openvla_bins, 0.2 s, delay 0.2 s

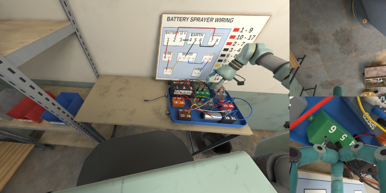R 412 -62 618, -42 63 65, -89 -15 -43, 1, tips 0 -8 131, 9 4 133, -8 3 133. L -411 92 189, 0 64 77, 98 -13 11, 142, tips 0 82 147, 71 -41 147, -71 -41 147. Base. Head -10 50. Camera 530, 0 -64 -77

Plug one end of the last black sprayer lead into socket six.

128 128 128 128 128 128 0 128 128 128 128 128 128 128 128 128 128 128 128 128 128 128 255 128 128 128 128 128 128 128 128 128 128 128 128 128 128
